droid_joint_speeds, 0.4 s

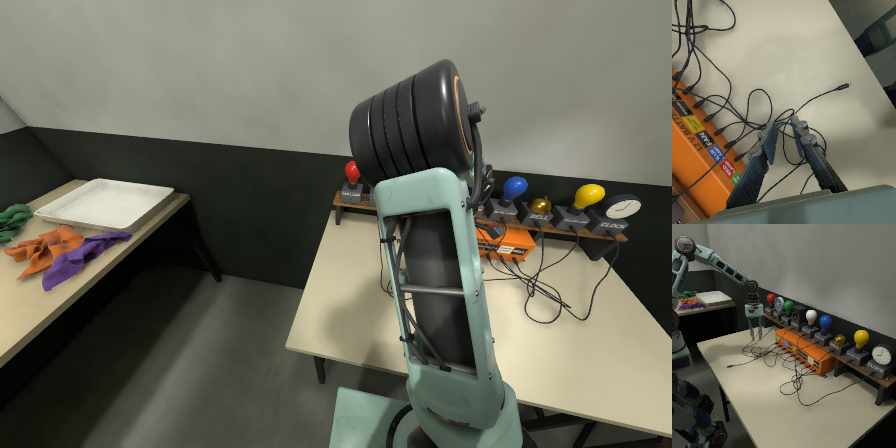R joints -40 35 -61 112 26 53 79, 452 -98 978, -6 -16 -99, -94 35 0, 26. Torso joints 370. Base. Camera 1 151 1512, 72 14 -68, 19 -98 0

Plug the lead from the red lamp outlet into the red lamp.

[-0.26, 0.09, -0.34, 0.53, 0.39, -0.03, 0.91, 0.81, 0.000, 0.000, 0.000, 0.000]
